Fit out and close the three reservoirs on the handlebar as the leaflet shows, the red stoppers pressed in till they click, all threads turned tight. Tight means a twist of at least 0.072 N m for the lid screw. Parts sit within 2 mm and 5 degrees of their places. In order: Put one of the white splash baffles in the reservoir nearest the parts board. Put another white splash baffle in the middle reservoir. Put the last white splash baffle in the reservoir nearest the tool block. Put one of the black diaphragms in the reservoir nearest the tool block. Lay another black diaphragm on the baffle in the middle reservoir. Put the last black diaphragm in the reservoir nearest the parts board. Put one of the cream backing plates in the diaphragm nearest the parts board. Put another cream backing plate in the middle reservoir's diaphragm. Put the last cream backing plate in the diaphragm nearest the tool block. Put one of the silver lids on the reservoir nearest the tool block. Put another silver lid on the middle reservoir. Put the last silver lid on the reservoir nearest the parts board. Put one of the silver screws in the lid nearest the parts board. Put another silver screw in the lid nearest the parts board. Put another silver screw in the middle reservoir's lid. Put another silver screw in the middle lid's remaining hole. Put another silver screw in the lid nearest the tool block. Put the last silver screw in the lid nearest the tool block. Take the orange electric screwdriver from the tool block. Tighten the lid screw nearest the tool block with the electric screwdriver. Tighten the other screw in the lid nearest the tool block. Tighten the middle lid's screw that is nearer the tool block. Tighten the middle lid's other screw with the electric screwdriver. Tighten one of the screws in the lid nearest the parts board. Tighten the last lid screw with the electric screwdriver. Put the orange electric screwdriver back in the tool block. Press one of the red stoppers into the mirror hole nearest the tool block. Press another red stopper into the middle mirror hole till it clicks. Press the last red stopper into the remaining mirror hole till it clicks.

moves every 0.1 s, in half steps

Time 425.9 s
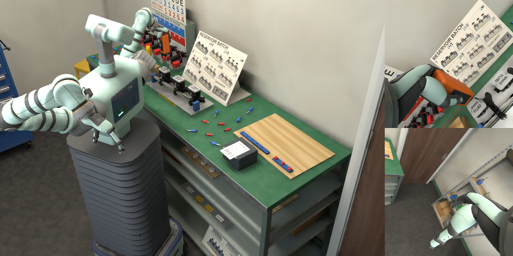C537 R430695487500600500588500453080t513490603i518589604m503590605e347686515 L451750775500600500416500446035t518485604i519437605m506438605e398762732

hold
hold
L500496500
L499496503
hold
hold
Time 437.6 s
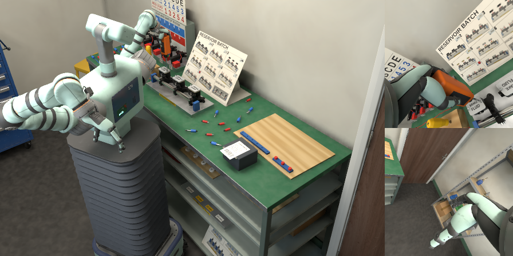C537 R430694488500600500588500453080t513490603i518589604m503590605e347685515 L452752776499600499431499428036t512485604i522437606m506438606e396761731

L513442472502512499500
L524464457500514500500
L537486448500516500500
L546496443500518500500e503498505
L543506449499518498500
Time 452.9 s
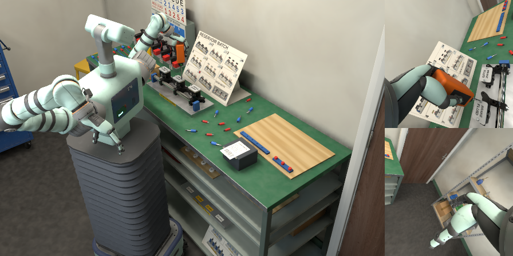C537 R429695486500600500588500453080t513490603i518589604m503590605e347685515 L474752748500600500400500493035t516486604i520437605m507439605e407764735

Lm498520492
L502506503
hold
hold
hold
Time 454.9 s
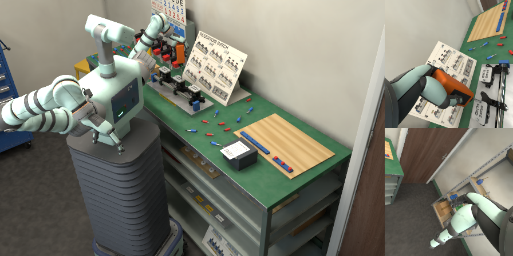C537 R429695486500600500588500453080t513490603i518589604m503590605e347686515 L474752748500600500400500493035t516486604i520437605m505439605e407764735

Lt502458481m499519493
hold
L501508502
hold
hold
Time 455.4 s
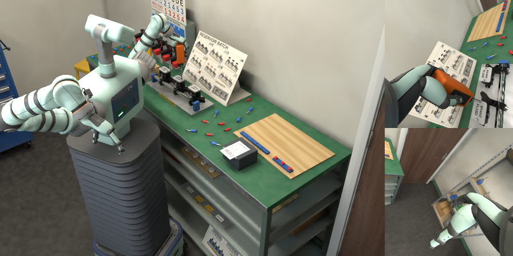C537 R429695486500600500588500453080t513490603i518589604m503590605e347686515 L474752748500600500400500493035t516486604i520437605m504439605e407764735

hold
hold
Lt501458481
hold
L504508502
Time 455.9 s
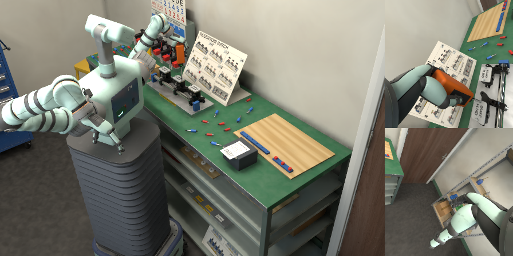C537 R430695486500600500588500453080t513490603i518589604m503590605e347686515 L474753748500600500400500493035t516486604i520437605m504439605e407764735

hold
hold
hold
hold
L501508502
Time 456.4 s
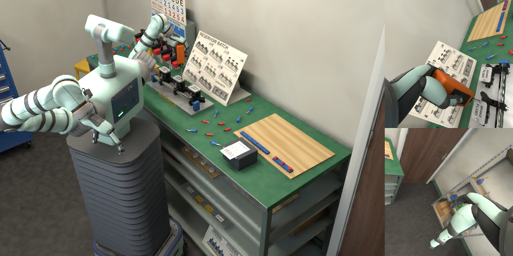C537 R429695486500600500588500453080t513490603i518589604m503590605e347686515 L474753748500600500400500493035t518486604i519436605m504439605e407764735

L501508502
Lt497458481m501517494
hold
hold
Lt492458481m501515494
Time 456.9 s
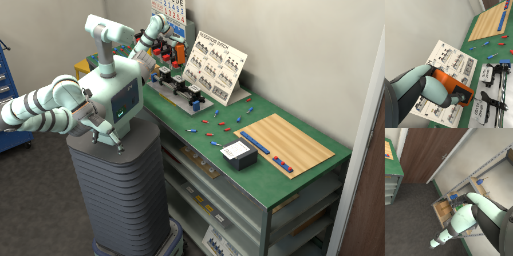C537 R429695486501600500588500453080t513490603i518589604m503590605e347686515 L473753748501600500400501491034t523485604i518436605m504441605e407765735

hold
Lt490458481m501514495
hold
Lt489458481
hold
Lt487457481
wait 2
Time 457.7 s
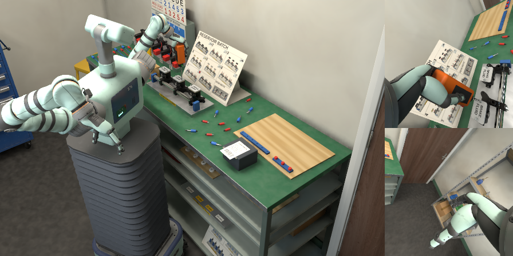C537 R429695486500600500588500453080t513490603i518589604m503590605e347686515 L474753748501600500400501491034t522485604i518436605m504441605e407765735

L503506501498504501500
L504502502498500501500
L504496502500494500500t487457480i501524493
L504494502501488502500e501498502
L501492502499484503500
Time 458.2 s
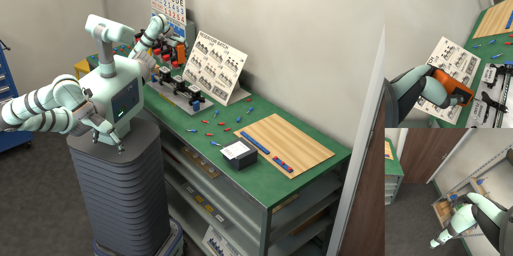C537 R430695487500600500588500453080t513490603i518589604m503590605e347685515 L474752748500600500402500481035t519486604i520436605m505440606e406764735

L501492502500486500500t489457480i499522494m500516494
L500490500500490500500
L500488500500496500500
L500486500500498500500t492458481m500518493
L500482500
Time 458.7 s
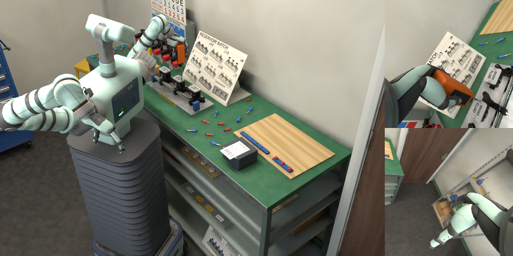C537 R430695487500600500588500453080t513490603i518589604m503590605e347685515 L474752748500600499404500471036t514486604i521436605m505438606e404763735

L502474499
L502462496t504458481i497523493m500521490
L503448491500508500500
L510444476502512499500e509456528
L521460459502514499500e520470523
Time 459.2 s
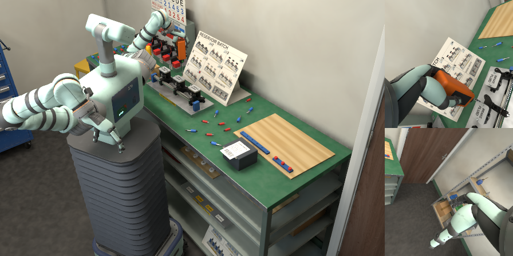C537 R430695487500600500588500453080t513490603i518589604m503590605e347685515 L476745746500600500403500476036t513486604i522437605m507438606e405755739

L536484446500516500500e527486518
L546496440500518500500e531490518
L543508446500516500500e535500513
L534514460498514501500
L519518475497510499500
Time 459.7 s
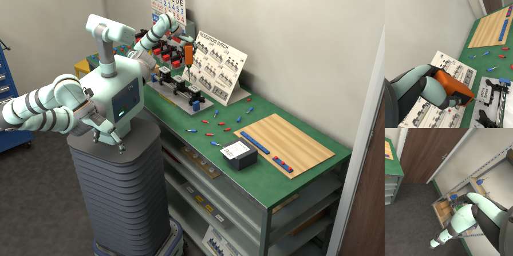C537 R430695487500600500588500453080t513490603i518589604m503590605e347685515 L485746733499600500401499489036t513486604i522437605m507438606e413754742

L507520486499508498500
L500510493
L499500498
Lt506458481
hold
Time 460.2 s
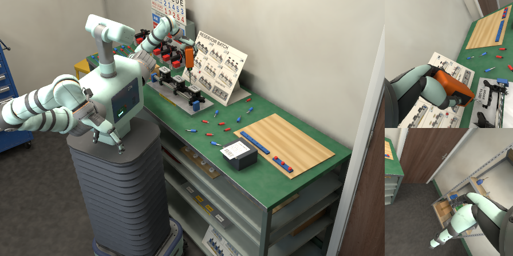C537 R430695487500600500588500453080t513490603i518589604m503590605e347685515 L486749731500600499400500492036t514486604i522437605m507438606e414758741

hold
hold
L499496498
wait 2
L500496500
hold
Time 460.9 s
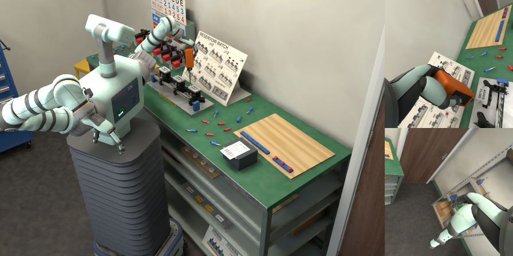C537 R430695487500600500588500453080t513490603i518589604m503590605e347685515 L486749732500600499400500492036t515486604i522437605m507438606e414758741

hold
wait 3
L503494501
L504494502
Lt506457481
hold
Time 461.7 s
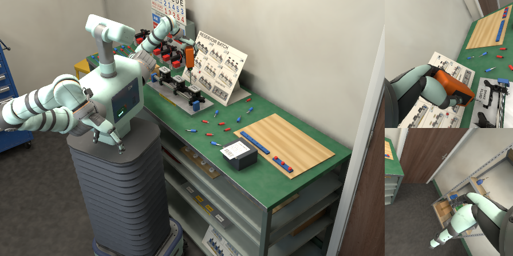C537 R430695487500600500588500453080t513490603i518589604m503590605e347685515 L487749732500600499400500492036t516486604i522437605m507439605e414758741

hold
hold
hold
Lt503457481m498520492
hold
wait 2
